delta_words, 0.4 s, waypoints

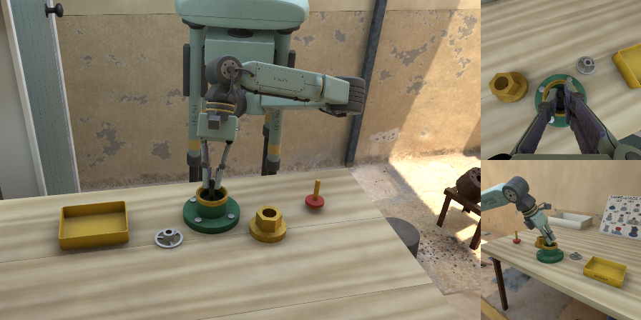R -29 633 905, -6 84 -53, -99 1 12, 12. Camera 728, 3 54 84, 100 -5 0

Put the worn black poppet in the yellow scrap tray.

R up 43 close 11
